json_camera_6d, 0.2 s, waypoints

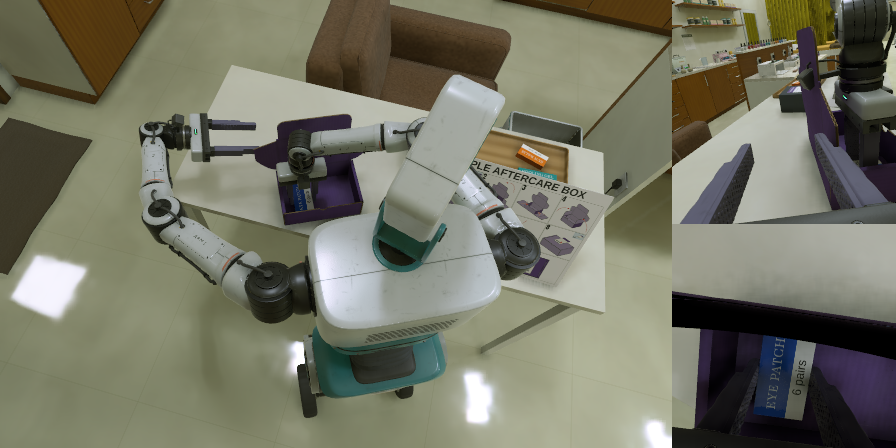R -99 -77 1312, -5 44 89, 98 -15 13, 55. L -230 -238 1224, 95 -5 32, 19 88 -43, 70. Base. Camera 1165, 5 -44 -90
{"right": {"position": [-0.099, -0.077, 1.312], "rotation": [-0.193, -0.883, 0.428, 0.980, -0.151, 0.131], "gripper": 0.055}, "left": {"position": [-0.230, -0.238, 1.224], "rotation": [0.257, -0.463, -0.848, 0.190, 0.885, -0.426], "gripper": 0.070}, "base": [0.000, 0.000, 0.000]}

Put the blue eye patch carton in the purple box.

{"right": {"position": [-0.099, -0.077, 1.311], "rotation": [-0.193, -0.883, 0.428, 0.980, -0.151, 0.130], "gripper": 0.059}, "left": {"position": [-0.230, -0.238, 1.224], "rotation": [0.257, -0.463, -0.848, 0.190, 0.885, -0.426], "gripper": 0.070}, "base": [0.000, 0.000, 0.000]}
